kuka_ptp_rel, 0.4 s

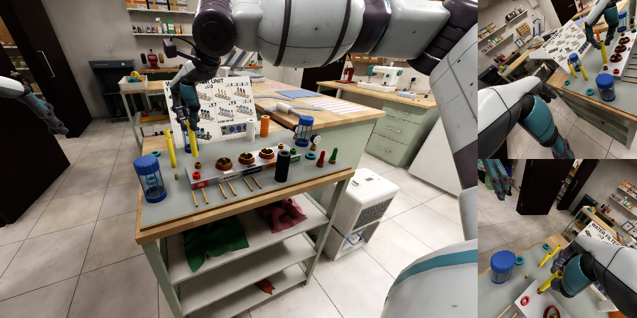R joints -4 119 56 117 85 -66 54, 712 -285 206, 0 1 -100, 100 1 0, 8, tips 22 44 153, 34 73 155, 9 72 154. L joints 114 29 -43 95 75 -94 7, 797 49 226, 0 -1 -100, -65 76 -1, 119, tips 21 14 152, 30 -130 154, 6 -130 154. Torso joints 281. Camera 245 -59 392, 64 -56 -52, -66 -75 0

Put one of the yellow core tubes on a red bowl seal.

R: PTP_REL {A1 3.53, A2 -8.51, A3 0.27, A4 1.73, A5 0.75, A6 -4.48, A7 -6.95}
R: GRIP(0.0)
